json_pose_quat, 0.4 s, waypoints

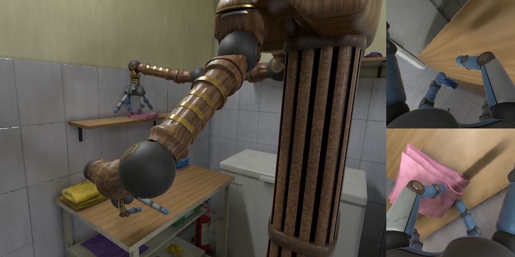R 928 -73 434, 4 0 -100, 100 0 4, 39, tips 0 -29 179, 146 0 157, 0 29 179, -146 0 158. L 473 285 110, 0 -71 -71, 0 71 -71, 40, tips 0 29 179, 145 0 159, 0 -30 179, -146 0 158. Base. Camera -211 897 592, 56 -81 -17, -82 -58 3
{"right": {"position": [0.928, -0.073, 0.434], "rotation": [0.016, 0.707, 0.707, 0.012], "gripper": 0.039, "thumb": [0.000, -0.029, 0.179], "index": [0.146, 0.000, 0.157], "middle": [0.000, 0.029, 0.179], "ring": [-0.146, 0.000, 0.158]}, "left": {"position": [0.473, 0.285, 0.110], "rotation": [0.002, -0.001, 0.924, -0.383], "gripper": 0.040, "thumb": [0.000, 0.029, 0.179], "index": [0.145, 0.000, 0.159], "middle": [0.000, -0.030, 0.179], "ring": [-0.146, 0.000, 0.158]}, "base": [0.000, 0.000, 0.000]}

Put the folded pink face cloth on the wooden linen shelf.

{"right": {"position": [0.928, -0.070, 0.437], "rotation": [-0.002, 0.708, 0.706, -0.005], "gripper": 0.021, "thumb": [0.000, -0.020, 0.179], "index": [0.145, 0.000, 0.158], "middle": [0.000, 0.019, 0.179], "ring": [-0.146, 0.000, 0.157]}, "left": {"position": [0.473, 0.286, 0.110], "index": [0.146, 0.000, 0.158], "middle": [0.000, -0.031, 0.178], "ring": [-0.146, 0.000, 0.157]}}
